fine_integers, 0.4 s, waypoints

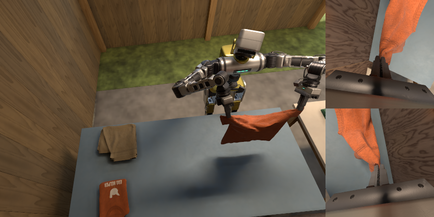R 473 -218 520, 57 20 -80, 82 -2 57, 3. L 483 159 519, 55 -22 -80, -82 2 -57, 4. Base. Camera 934 -557 1426, -52 0 -85, 11 99 -6
47330,-21796,51969,18906,19767,8088,329,48322,15918,51891,-18504,20330,-8160,360,0,0,0

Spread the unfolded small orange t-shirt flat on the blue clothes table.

47402,-23010,51969,18896,19634,8054,486,48249,17133,51891,-18568,20337,-8200,617,6,-2,8
